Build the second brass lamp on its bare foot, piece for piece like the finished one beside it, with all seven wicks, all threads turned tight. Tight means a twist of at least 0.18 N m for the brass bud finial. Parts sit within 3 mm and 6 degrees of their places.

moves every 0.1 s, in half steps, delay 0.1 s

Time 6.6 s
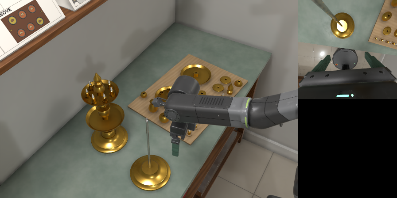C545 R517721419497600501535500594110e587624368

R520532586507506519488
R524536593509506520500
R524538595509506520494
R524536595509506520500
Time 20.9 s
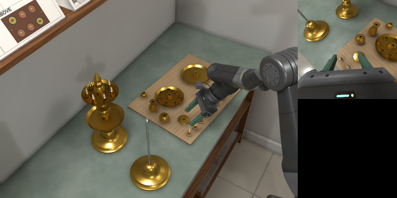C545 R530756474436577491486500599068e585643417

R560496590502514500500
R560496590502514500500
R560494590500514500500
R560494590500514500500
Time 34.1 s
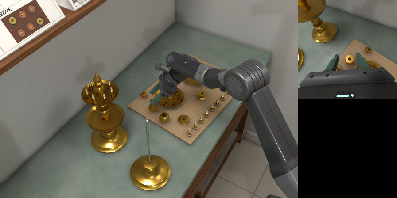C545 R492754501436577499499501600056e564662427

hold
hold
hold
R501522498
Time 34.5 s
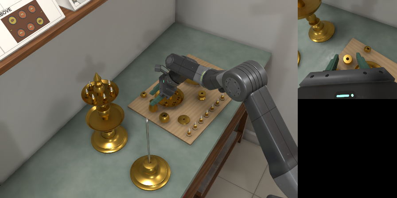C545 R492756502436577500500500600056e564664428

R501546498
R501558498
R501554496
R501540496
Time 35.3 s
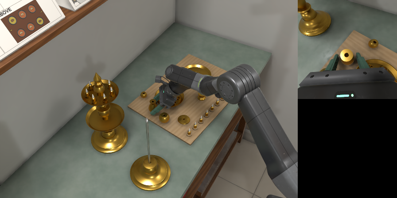C545 R492771502436577500500500600056e561671433

R501498498500500500460
R501498498500500500460
R501498498500500500460
R500498498500500500460
R500498498500500502490
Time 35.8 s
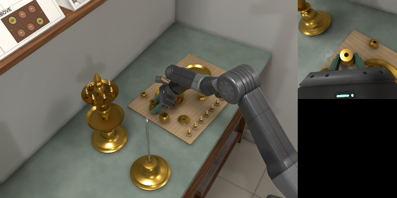C545 R492771502436577500500500600043e561671433

R500498498500500502490
R501498498500500500490
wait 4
R501478498
R501454498
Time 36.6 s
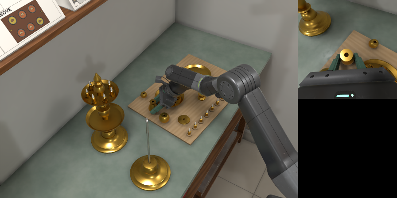C545 R492771502436577500500500600043e561671433

R501424496
R502408491500498500500
R500406475500494500500
R499412455500490502500
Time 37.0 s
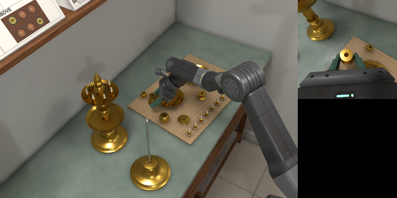C545 R492758501436577499499500600043e564664428

R498416436500484502500
R497418424500480500500
R498418418500480500500
R498420418500478500500
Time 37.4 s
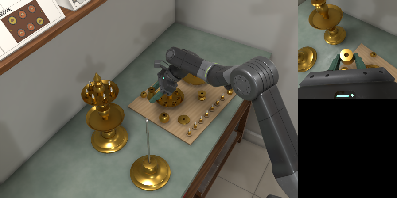C545 R491739489436577493488500599043e567652418

R498420418498478500500
R498420418498478500500
R500418418500478500500
R499418416500478502500
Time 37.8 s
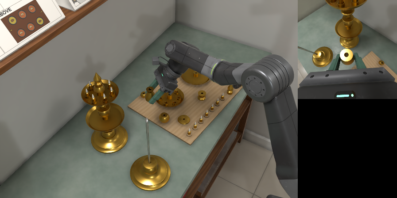C545 R490722471438577482472500596043e571642406

R498418418500480502500
R498420418500480500500
R498420418500478500500
R498418418498478500500
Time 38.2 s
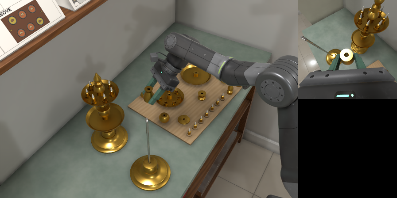C545 R489705453442577473458500591043e576634395

R500420419498478500500
R499426424500480500500
R499440430500484500500
R498456436500488500500
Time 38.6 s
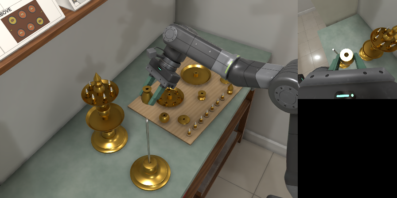C545 R489690438446577465445500584043e580630386

R499478440
R501496446499498502500
R501512465
R499520482
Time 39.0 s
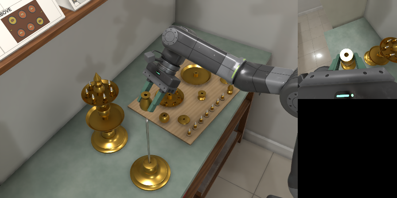C545 R488683423449577461439500580043e584627379

R500516494
hold
hold
hold
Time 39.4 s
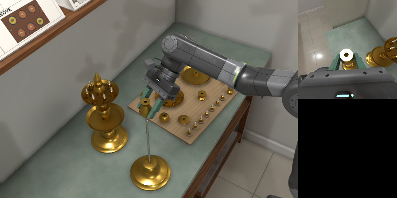C545 R488687420449576461439500579043e584627378

R501510498
R501524498
R502524500
R504518499
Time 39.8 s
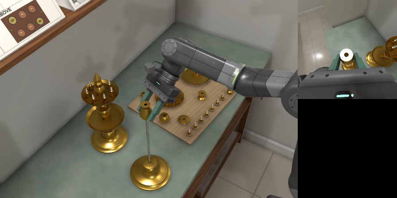C545 R488691420449576461439500579043e583627378

R504520499
R501528498
R501548498
R503566497
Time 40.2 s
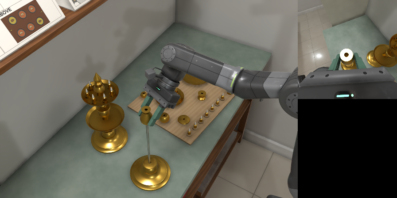C545 R488698420449576461439500579043e582627379

R504578499
R504584499
R504586499
R504586499
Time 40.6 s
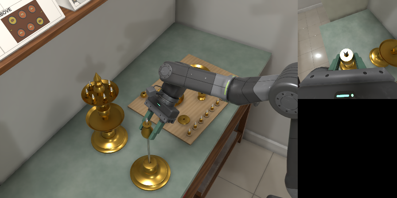C545 R488716420449576461439500579043e578630383

R502586500
R501586498
R503586497
R504584499
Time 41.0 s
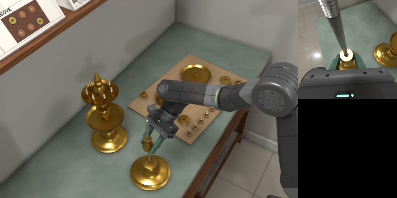C545 R488734420449576461439500579043e571634388

R504574499
R503562497
R501540498
R501524498500500498513
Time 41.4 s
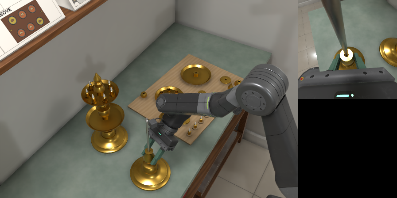C545 R488753420449576461439500580043e563640394

R503510497
hold
R502498500
hold
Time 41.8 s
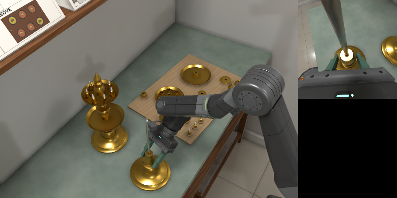C545 R488755420449577461439501580056e562641396

hold
R501498498
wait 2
R519488512
R540476527
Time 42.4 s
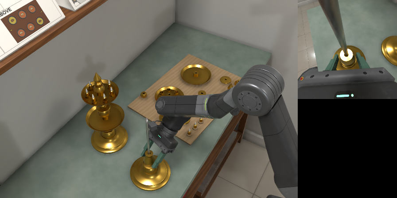C545 R488755421449577460439501580056e562642396

R556466541
R564462550
R563460560500502500500
R553460571502506500500
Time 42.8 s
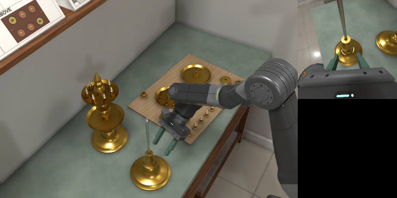C545 R501748431449576461440501580056e570638398

R536462584502512500500
R520466594500518500497
R503470602500524500500
R492474605500528500500
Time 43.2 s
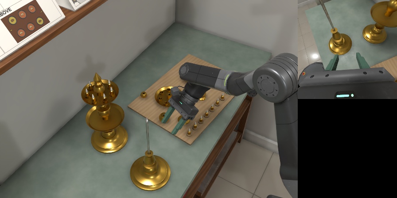C545 R508740451445577467449501586056e576638403

R492478607500528502500
R499482610502530501500
R507488610502532500496
R517496607500532500495
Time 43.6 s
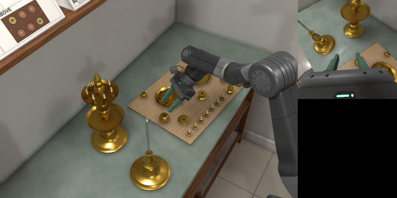C545 R507735476439577480469500595050e576643412

R529504606500532502500
R537510604502532501500
R544516598502532500500
R549520595502532500496
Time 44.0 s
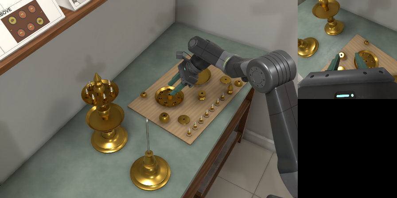C545 R514737500436577495493501600048e578649422

R553522596502532500500
R553522596500532500500
R551522596500532502500
R553522594502532501496
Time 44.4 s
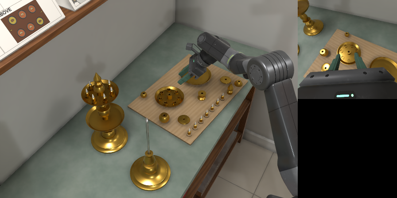C545 R525743522437577510517501598044e581656431

R553520594502532500500
R553520596502532500500
R553522594502530500500
R552520590500530500500
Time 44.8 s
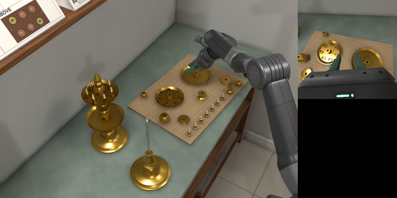C545 R537748544441577526540500591040e585666441

R542518574500526500500
R533518558502520500500
R521522534502512500500
R512526515502508500500
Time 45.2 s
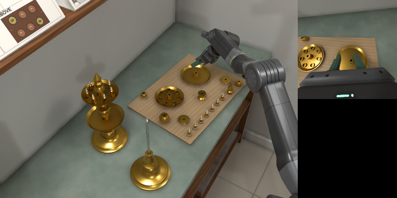C545 R546753559447577535556500583040e587678449

R506516507
hold
hold
hold
hold
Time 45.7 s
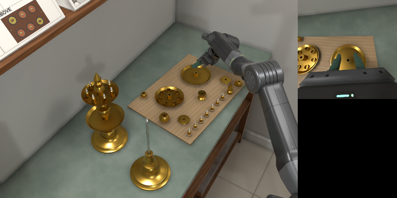C545 R547756561448577537558500582040e587681450

hold
hold
R499496496
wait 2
R501498498
hold
R501510498
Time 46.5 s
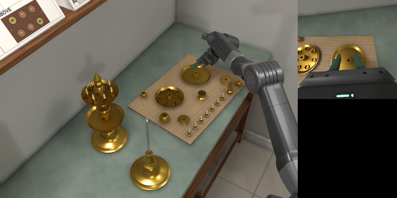C545 R547756561448577537558500582040e587680450

R501534498
R501552498
R503558497
R503548497
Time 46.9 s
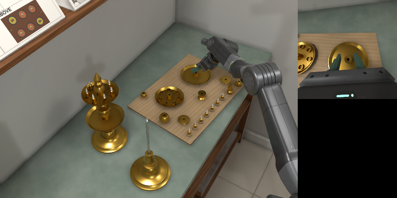C545 R547763561448577537558500582040e586683452

R501532498
R501516498
R501504498
hold
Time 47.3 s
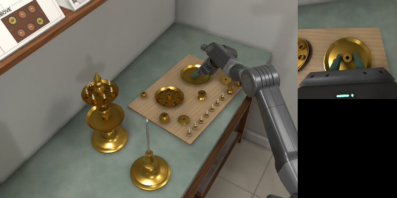C545 R547771561448577537558500582040e586687453

R501498498500500500460
hold
hold
hold
hold
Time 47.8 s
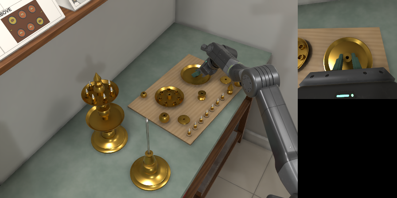C545 R547772561448577537558500582027e586688453

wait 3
R500478498
R499456496
R498436492500498502500
R497430480500496502500
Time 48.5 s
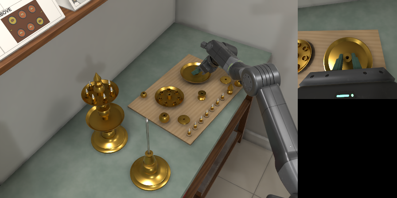C545 R547766560448577537557500582027e586686453

R489438466502492501500
R478446448502488500500
R471448429500484500500
R466440416500480500500
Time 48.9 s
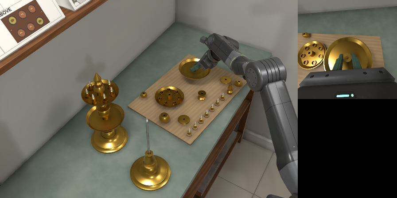C545 R543754552445577533551500586027e586675447

R465436412500478500500
R463438410500478500500
R463438410500478502500
R465438410499478502500
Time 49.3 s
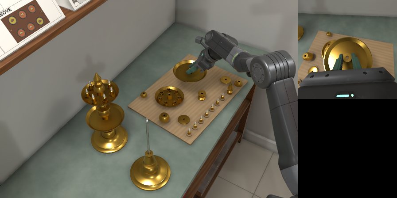C545 R536743535441577525539500592027e585659435

R465436410498478500500
R465438410500478500500
R465438410500478500500
R465438412500478500500
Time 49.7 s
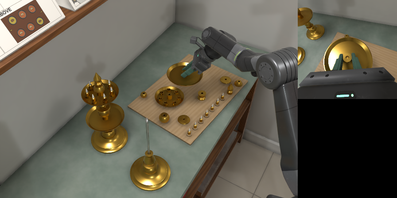C545 R527731515438577514523500597027e585648423

R465436410500478502500
R465438410500478502500
R465438412500478500500
R465438410500478500500
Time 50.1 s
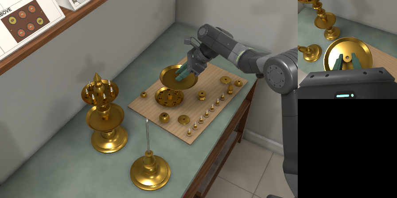C545 R518716493436577503504500600027e585639410

R465438410500480500500
R465436412500480502500
R467438411500478502500
R467438409500478500500
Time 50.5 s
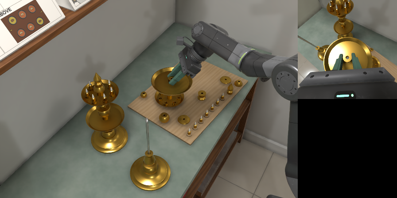C545 R510703474436577493488500599027e586632398

R465438410498478500500
R465438410498478500500
R467440411500478502500
R467442409500480502500
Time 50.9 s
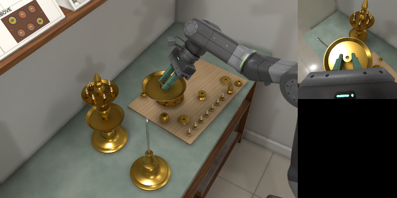C545 R502691455439577482472500596027e587628388

R467454411500486500500
R466470414500490500500
R466482416
R469492419
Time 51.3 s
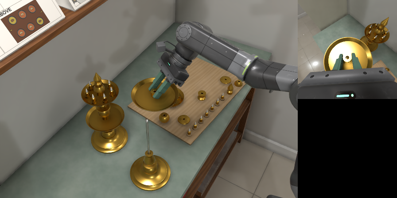C545 R494683435441577476462500593027e588626379

R474496432
R483502449
R490512468
R496518484
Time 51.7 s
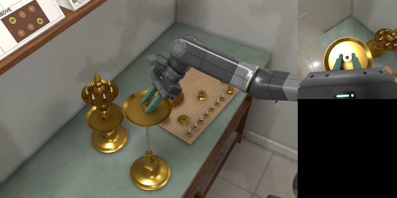C545 R488684422441577476462500593027e590624373

R500512494
hold
hold
R504496499
hold
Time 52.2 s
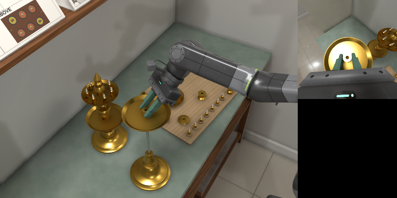C545 R488687421441577476462500593027e590624372

hold
R504496499
hold
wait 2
R504512499
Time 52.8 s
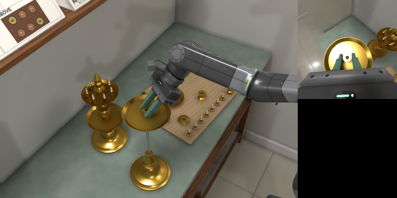C545 R488687421441577476462500593027e590624372

R503526497
R501524498
R504516499
R504522499
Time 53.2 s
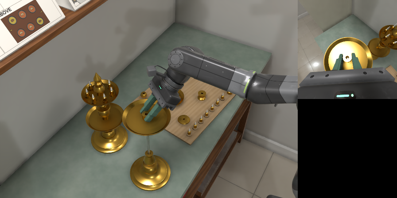C545 R488692421441577476462500593027e589624373

R504536499
R503558497
R504578499
R502588500
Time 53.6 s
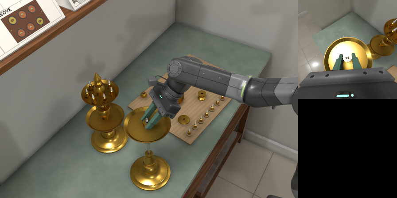C545 R488704421441577476462500593027e587625374

R504590499
R503590497
R504588499
R504582499
